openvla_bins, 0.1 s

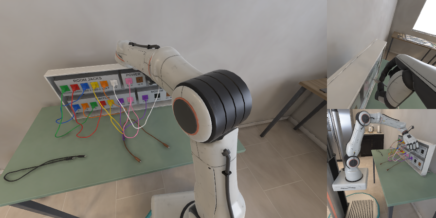R -30 -147 780, -8 40 91, 98 -16 15, 0, tips 26 53 155, 28 77 157, 9 64 89, -15 61 79, -31 59 72. Base. Camera 660, 0 -72 -70

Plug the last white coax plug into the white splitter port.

128 127 129 128 128 128 0 128 128 128 128 128 128 128 128 128 128 128 128 128 128 128 128 128 128
